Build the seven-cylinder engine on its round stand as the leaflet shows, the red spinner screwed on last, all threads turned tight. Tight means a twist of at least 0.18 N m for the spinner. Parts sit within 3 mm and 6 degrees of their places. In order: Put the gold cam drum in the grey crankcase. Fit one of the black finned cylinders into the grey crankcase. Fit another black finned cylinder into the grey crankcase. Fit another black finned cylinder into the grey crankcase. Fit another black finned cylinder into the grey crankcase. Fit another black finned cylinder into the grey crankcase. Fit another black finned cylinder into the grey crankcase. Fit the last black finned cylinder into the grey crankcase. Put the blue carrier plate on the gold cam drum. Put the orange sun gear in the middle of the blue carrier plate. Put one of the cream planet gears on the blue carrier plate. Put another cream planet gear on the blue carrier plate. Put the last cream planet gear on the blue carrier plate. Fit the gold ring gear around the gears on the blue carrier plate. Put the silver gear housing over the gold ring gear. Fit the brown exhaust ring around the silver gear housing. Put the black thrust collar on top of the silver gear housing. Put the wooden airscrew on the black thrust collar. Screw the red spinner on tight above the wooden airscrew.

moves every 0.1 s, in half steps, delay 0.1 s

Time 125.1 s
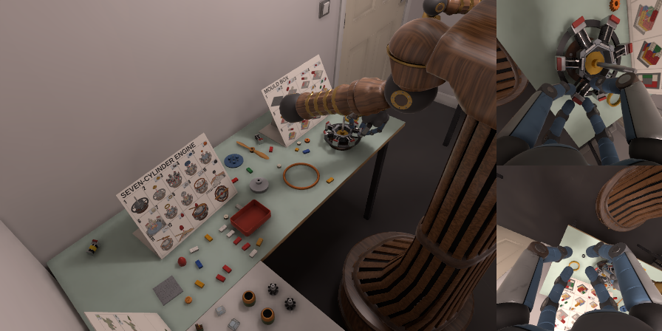C545 R663715594500600500410500457043t500468679i532500679m500531679r468500679e766661597 L607771571476592530411467532050t500542679i522499681m500473679r481500680e525697517

hold
L498508499500500497500
L497514498498500496500
L497520498498502496500t500499500
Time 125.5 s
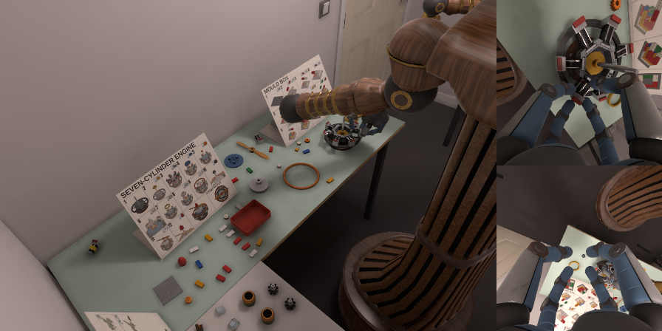C545 R663715594500600500410500457043t500468679i532500679m500531679r468500679e766661597 L607772571477592530411467531049t500542678i522498681m500473679r481500680e525697516

L498526499
L499528502t500501502
L499530504497502498500t500502504
Lt500502505
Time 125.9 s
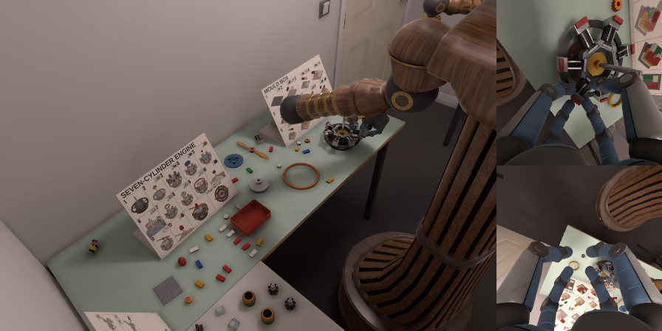C545 R663715594500600500410500457043t500468679i532500679m500531679r468500679e766661597 L607773570476592531411466530048t500541677i521498681m500473679r480499680e525697516

L498528503t500500505
hold
hold
L496524505
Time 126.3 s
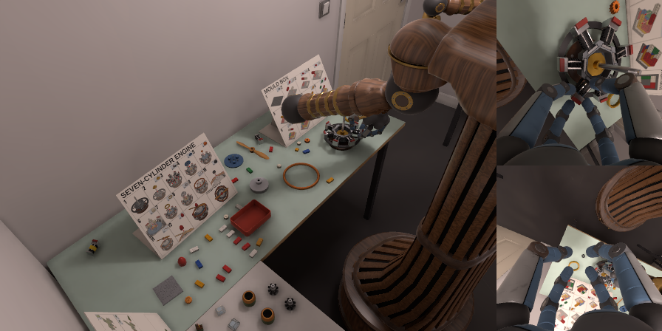C545 R663716594500600500410500457043t500468679i532500679m500531679r468500679e765661597 L607773570473591532412464530048t500540679i522498681m500473679r480500680e526698517

L498516506
L498510506
L499504504
L499498504t500503498
